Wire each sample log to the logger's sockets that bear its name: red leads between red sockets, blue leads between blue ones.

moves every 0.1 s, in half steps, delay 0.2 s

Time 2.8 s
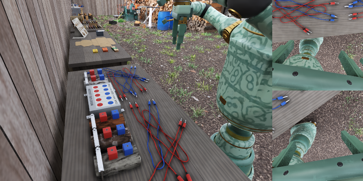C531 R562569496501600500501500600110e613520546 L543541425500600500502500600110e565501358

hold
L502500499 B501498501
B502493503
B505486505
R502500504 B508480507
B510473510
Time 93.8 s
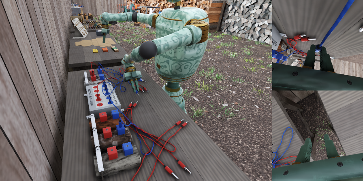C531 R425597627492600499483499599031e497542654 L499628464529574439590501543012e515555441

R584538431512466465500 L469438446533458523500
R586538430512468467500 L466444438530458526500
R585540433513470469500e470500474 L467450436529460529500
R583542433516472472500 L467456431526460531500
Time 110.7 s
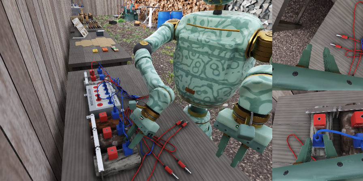C531 R494622352445577466448501586028e507557438 L560596319487598489437500577028e640550328

R523466514500500500503
R540446524
R548432537503498497509e473448513
R543436556509496485500e461442527
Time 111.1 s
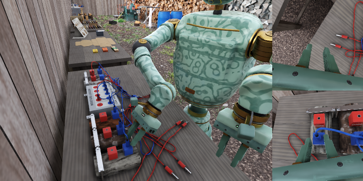C531 R497617354446577466448501585031e504553439 L560596319487598489437500577028e640550328

R532454578517494473500
R518474596521492467500
R508492609525492466500
R502504616523492467500
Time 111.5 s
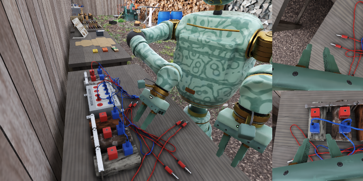C531 R505606368457585471445501583040e494543449 L560596319486598489437500577028e640550328

R499508617521494472500
R497512618520494475500
R497516618520494475500
R497520618521494476500
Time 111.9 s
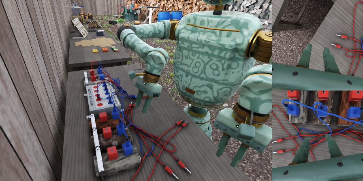C531 R505606391477596482440501580040e482542467 L560596319487598489437500577028e640550328

R497522618521494476500
R496524616521494476500
R494524617521494476500
R494528617521494478500
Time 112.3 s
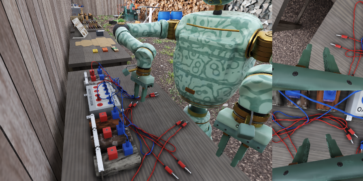C531 R504610416495600495437501578040e477544486 L560596319486598489437500577028e640550328

R493530615521494478500
R493534615522494476500
R494538613523494473500
R495548608529492471500
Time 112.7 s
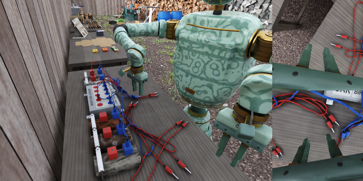C531 R503616440510599509433500575040e476546505 L560596319486598489437500577028e640550328

R494554600531490470500
R494550576528492473500
R496540549522494480500
R501522523513496490500
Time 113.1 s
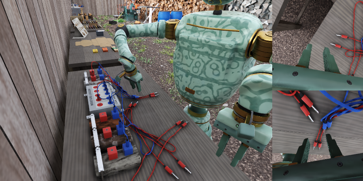C531 R501626461529591529429500570040e477551513 L560596319487598489437500577028e640550328

R501508508
R501500502500500500500
hold
R500502500500502500497
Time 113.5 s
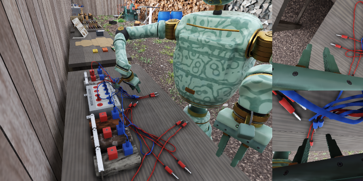C531 R501630465534587536427500569040e477553512 L560596319487598489437500577028e640550328

R499518503500512500500
R499534507500524500500
R498542510500526500500
R498542510500522500500
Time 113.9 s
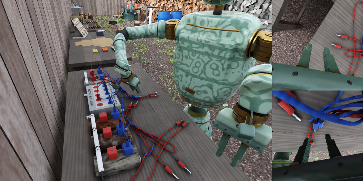C531 R501632466537587534432500573037e478555513 L560596319487598489437500577028e640550328

R498536505498514501500
R499528503
R500522500
R502518499
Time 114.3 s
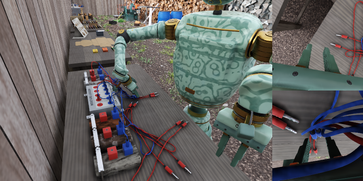C531 R501641467541587529442500582037e479559515 L560596319487598489437500577028e640550328

R500510500
hold
hold
R500500500500500500492
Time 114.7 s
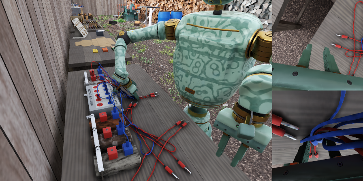C531 R501644467541587528442501582037e479560514 L560596319487598489437500577028e640550328

hold
hold
R503498501
R503498501500500500490
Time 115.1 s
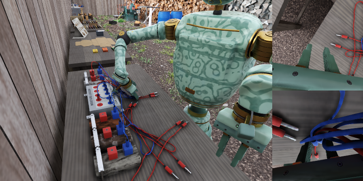C531 R500644467541587528442500582029e479560514 L560596319487598489437500577028e640550328

hold
hold
hold
hold
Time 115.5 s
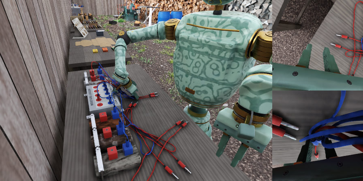C531 R501644467541587528442500582026e479560514 L560596319487598489437500577028e640550328

hold
hold
hold
hold
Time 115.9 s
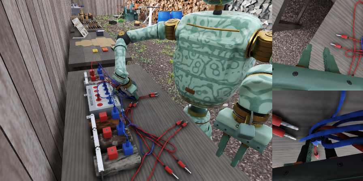C531 R501644467541587528442500582026e479560514 L560596319487598489437500577028e640550328

hold
hold
hold
hold
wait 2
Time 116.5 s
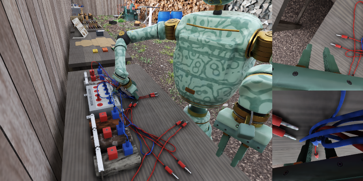C531 R501644467541587528442500582026e479560514 L560596319487598489437500577028e640550328

hold
hold
hold
hold
hold
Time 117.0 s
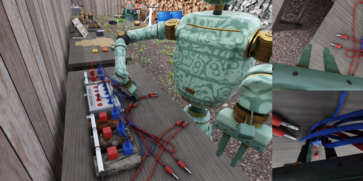C531 R501644467541587528442501582026e479560514 L560596319487598489437500577028e640550328

hold
hold
hold
hold
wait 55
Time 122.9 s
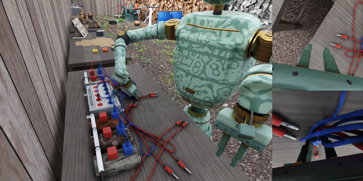C531 R501644467541587528442500582026e479560514 L560596319487598489437500577028e640550328

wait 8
R500492511502496499500
R503484523504494498500
R504482542505490496500
R506486556508486492500
R507494570510482492500
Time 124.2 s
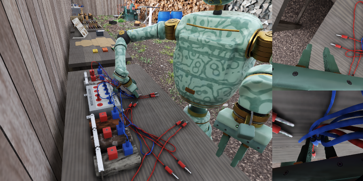C531 R501641471541586532439500579026e479558517 L560596319487598489437500577028e640550328

R508498577510480492500
R508500581510480492500
R508500581511480491500
R508502581511480491500
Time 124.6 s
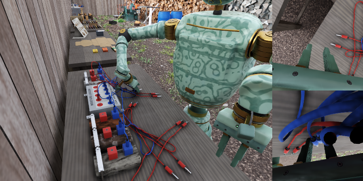C531 R502641487540581543428499570026e481557525 L560596319487598489437500577028e640550328

R507502579511480491500
R506502578510480492500
R507502575510480492500
R504508563508484494500
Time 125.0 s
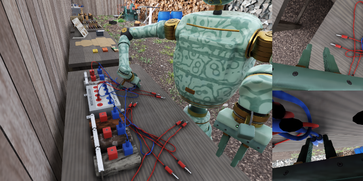C531 R504641503538575554419499558026e484557532 L560596319487598489437500577028e640550328

R503514549507488495500
R503516538505490496500
R504512531506492498510
R501506519
